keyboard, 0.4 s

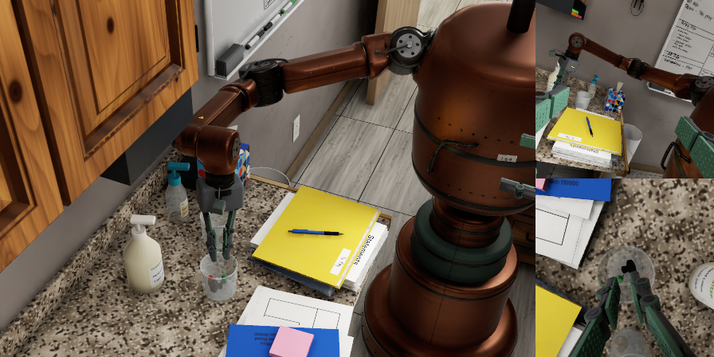R -100 1072 1045, -3 98 -18, -96 -8 -28, 17. L 492 795 1029, -86 7 51, 51 -8 86, 138. Camera 1192, 1 63 77, 100 -1 0

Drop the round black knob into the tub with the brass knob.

R> a4 f9 w4 i3 q4 j6
